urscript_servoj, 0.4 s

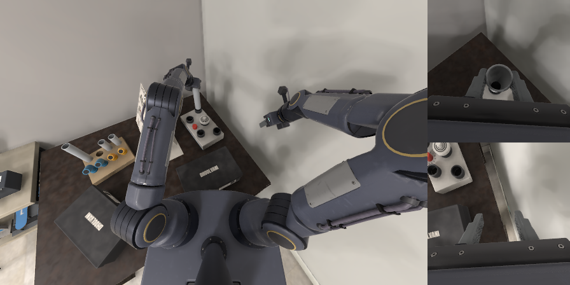R joints -53 16 -66 118 14 30 -41, 452 -247 336, 40 13 -91, 30 -95 0, 53. L joints -20 69 -38 48 38 35 -33, 788 113 272, 60 -19 -78, -29 -96 0, 40. Torso joints 589. Base. Head 0 59. Camera 42 0 847, 51 0 -86, 0 -100 0
servoj([-0.9318, 0.2713, -1.1508, 2.0531, 0.2372, 0.5323, -0.7078]) # right
rq_move(133) # right
servoj([-0.3437, 1.2031, -0.6683, 0.8312, 0.6586, 0.6110, -0.5785]) # left
rq_move(163) # left
set_torso([0.589])
set_base([0.000, 0.000, 0.0000])
set_head([0.0014, 1.0275])

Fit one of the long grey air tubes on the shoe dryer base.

servoj([-0.9300, 0.2725, -1.1493, 2.0522, 0.2385, 0.5327, -0.7087]) # right
servoj([-0.3237, 1.2328, -0.6417, 0.8395, 0.6654, 0.5674, -0.6011]) # left
rq_move(185) # left
set_base([0.000, 0.000, -0.0004])
